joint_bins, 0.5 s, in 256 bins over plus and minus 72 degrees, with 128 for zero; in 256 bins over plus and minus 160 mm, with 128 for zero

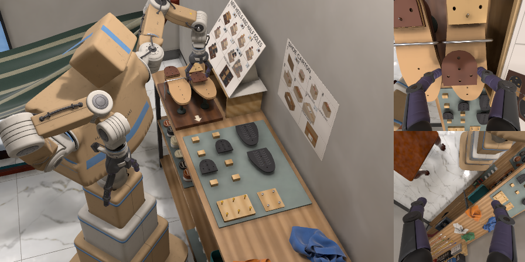R joints 160 30 -118 115 -77 58 77, 279 -238 500, 0 0 -100, 0 100 0, 126, tips 0 -74 146, 0 74 147. L joints 73 125 -100 97 -64 8 -68, 22 657 179, 1 -1 -100, 66 75 -1, 67, tips 0 43 146, 0 -41 147. Torso joints 596. Base. Camera 897 -883 1619, -35 61 -72, 86 51 1

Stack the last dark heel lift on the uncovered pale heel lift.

128 128 128 128 128 128 128 255 128 128 128 128 128 128 123 114 107 70 142 161 94 106 128 128 128 128 128 128 128 128 128 128
